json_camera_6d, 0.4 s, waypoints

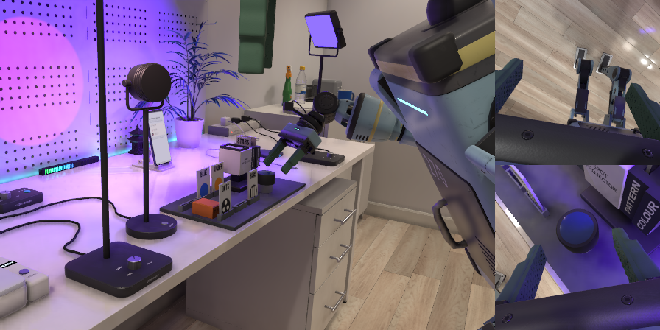R 77 -1 1213, -64 74 -19, -52 -24 82, 72. L 10 -101 435, -5 97 25, 10 -25 96, 110. Base. Camera 380, 5 -97 -25
{"right": {"position": [0.077, -0.001, 1.213], "rotation": [-0.564, -0.627, -0.537, -0.517, -0.238, 0.822], "gripper": 0.072}, "left": {"position": [0.010, -0.101, 0.435], "rotation": [-0.993, -0.076, 0.088, 0.104, -0.245, 0.964], "gripper": 0.110}, "base": [0.000, 0.000, 0.000]}

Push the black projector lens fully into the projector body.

{"right": {"position": [0.051, 0.029, 1.206], "rotation": [-0.564, -0.627, -0.537, -0.517, -0.238, 0.822], "gripper": 0.072}, "left": {"position": [0.010, -0.101, 0.435], "rotation": [-0.993, -0.076, 0.088, 0.104, -0.245, 0.964], "gripper": 0.110}, "base": [0.000, 0.000, 0.000]}
